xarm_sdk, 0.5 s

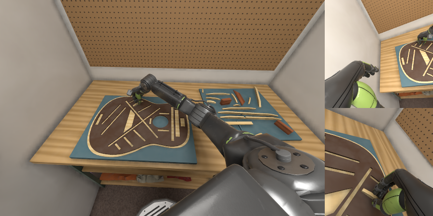R 666 -175 906, 2 4 -100, 97 24 3, 4, tips 16 37 125, 24 56 126, 7 55 126, -10 42 57, -22 42 52. L 390 284 1287, -5 -16 -99, -99 17 2, 96, tips 15 12 123, 21 -106 124, 4 -106 125, -13 -107 122, -28 -104 102. Base. Head -29 46. Camera 92 -38 1434, 61 -33 -72, -48 -88 0
right.set_servo_cartesian([665.9, -175.5, 905.5, 178.5, -1.7, 103.7])
right.set_gripper_position(36)
right.move_thumb(15.5, 36.5, 124.9)
right.move_index(23.5, 56.1, 125.9)
right.move_middle(6.8, 55.0, 125.9)
right.move_ring(-9.9, 42.2, 57.1)
right.move_little(-21.8, 41.5, 52.0)
left.set_servo_cartesian([389.7, 283.6, 1286.9, 178.9, -9.5, -99.5])
left.set_gripper_position(850)
left.move_thumb(15.1, 12.0, 123.1)
left.move_index(21.1, -105.7, 124.2)
left.move_middle(4.0, -106.2, 125.3)
left.move_ring(-12.5, -106.9, 121.6)
left.move_little(-28.1, -104.4, 102.2)
base.move(0.0, 0.0, 0.0)
head.move(-28.6, 45.7)

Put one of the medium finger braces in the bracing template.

right.set_servo_cartesian([665.9, -175.5, 905.3, 178.5, -1.7, 103.7])
right.set_gripper_position(204)
right.move_thumb(14.9, 26.7, 124.0)
right.move_index(23.8, 65.6, 125.0)
right.move_middle(6.7, 65.4, 125.1)
right.move_ring(-9.9, 42.2, 59.1)
right.move_little(-21.8, 41.0, 55.0)
left.set_servo_cartesian([389.7, 283.7, 1286.9, 178.9, -9.5, -99.5])
head.move(-28.5, 45.7)
